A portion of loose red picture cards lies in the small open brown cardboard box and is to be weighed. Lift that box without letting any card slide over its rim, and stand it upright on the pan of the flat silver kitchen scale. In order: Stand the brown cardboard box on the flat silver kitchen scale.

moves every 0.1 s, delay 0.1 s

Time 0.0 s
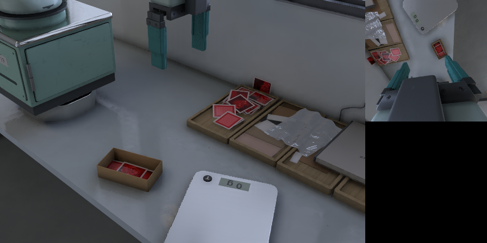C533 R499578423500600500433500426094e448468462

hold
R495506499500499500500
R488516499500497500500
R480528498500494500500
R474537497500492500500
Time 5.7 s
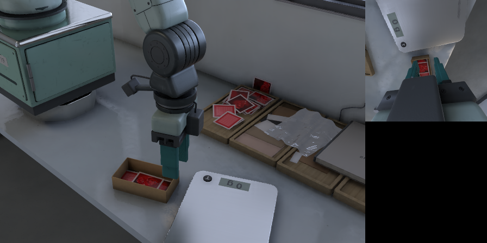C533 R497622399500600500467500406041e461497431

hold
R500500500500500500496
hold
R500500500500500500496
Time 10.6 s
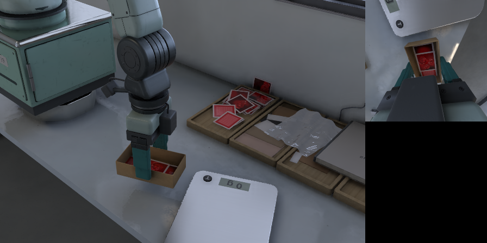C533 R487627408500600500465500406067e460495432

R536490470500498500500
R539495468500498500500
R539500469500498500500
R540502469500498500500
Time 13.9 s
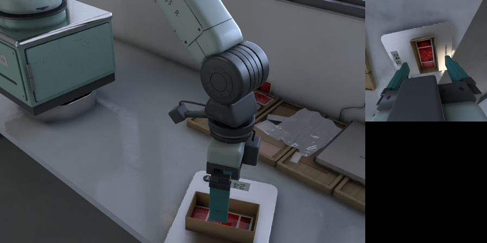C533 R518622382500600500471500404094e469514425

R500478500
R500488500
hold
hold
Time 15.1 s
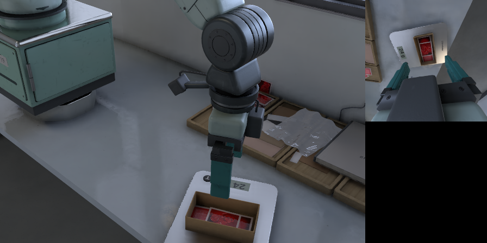C533 R518611382500600500471500404094e467508427

done
